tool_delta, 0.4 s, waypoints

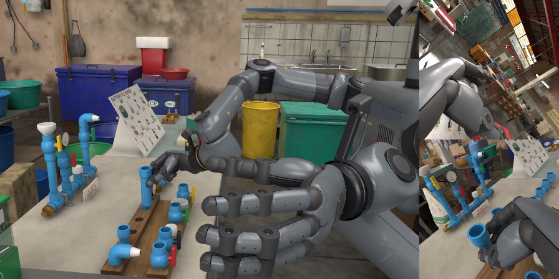R -148 370 867, -77 61 -21, -27 0 96, 15, tips 16 30 123, 25 61 125, 6 60 124, -13 41 61. L 10 136 301, -100 -7 2, 2 -1 100, 96, tips 17 13 122, 29 -106 123, 6 -107 125, -18 -107 121. Base. Camera 479, 1 29 96, 100 -2 0

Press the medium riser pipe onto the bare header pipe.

R475575434500500500486t505528489i499483493m500488494r500501496 L500500499m500500500 B500500500
